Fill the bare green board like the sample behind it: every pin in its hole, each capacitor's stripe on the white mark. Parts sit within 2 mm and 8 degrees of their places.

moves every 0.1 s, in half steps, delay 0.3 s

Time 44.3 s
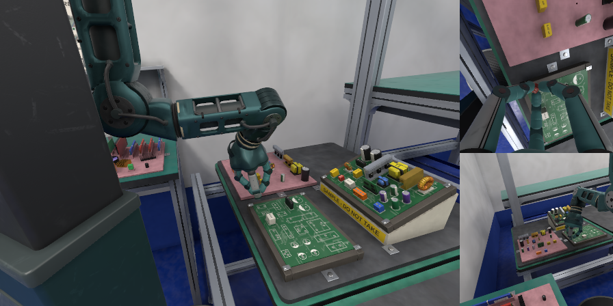C524 R514583372517598509580491440009t500488652i511506652m489506652e453517347

R508508476496546506500
R503508487498522501500
R500508496500508500500
R500506500
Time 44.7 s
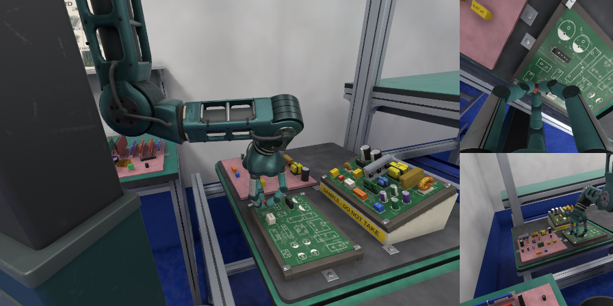C524 R517584362500600501528501404009t500488652i511506652m489506652e456517348

R501504502
R500502500
hold
hold
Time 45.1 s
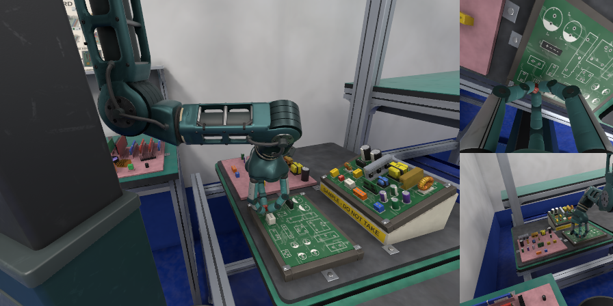C524 R517585360499600501518501402009t500488652i511507652m489506652e456517348

hold
R498502501497498495500
R498502501495498491500
R498504501
R500504500
